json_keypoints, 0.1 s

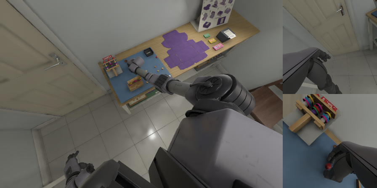R 561 -478 834, 0 0 -100, 94 -34 0, 29, tips 15 25 124, 22 69 125, 5 69 126, -11 40 66, -27 38 60. L 390 290 1015, 0 0 -100, -100 0 0, 96, tips 15 12 123, 26 -105 124, 5 -106 125, -16 -106 122, -40 -102 103. Base. Camera 187 -45 1710, 16 -27 -95, -86 -51 0
{"right": {"points": [561.5, -477.6, 953.9, 538.4, -469.5, 834.0, 584.3, -486.2, 833.9], "thumb": [14.8, 25.0, 124.0], "index": [22.4, 68.6, 125.3], "middle": [5.0, 69.3, 125.5], "ring": [-11.3, 40.0, 66.0], "little": [-27.1, 37.8, 59.6]}, "left": {"points": [390.0, 289.9, 1134.9, 332.0, 289.9, 1014.9, 448.0, 289.9, 1014.9], "thumb": [15.0, 12.0, 123.1], "index": [25.9, -105.4, 124.4], "middle": [5.0, -106.2, 125.3], "ring": [-16.1, -106.4, 121.7], "little": [-39.7, -102.0, 103.2]}, "base": [0.0, 0.0, 0.000]}

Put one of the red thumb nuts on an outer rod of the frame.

{"right": {"points": [561.9, -477.8, 953.7, 538.8, -469.6, 833.7, 584.7, -486.4, 833.7], "thumb": [14.7, 25.1, 124.1], "index": [22.5, 68.5, 125.3], "middle": [5.0, 68.3, 125.5], "ring": [-11.5, 40.5, 65.7], "little": [-27.2, 37.1, 58.9]}, "left": {"points": [390.1, 290.0, 1135.0, 332.1, 289.9, 1015.0, 448.1, 290.0, 1015.0]}}
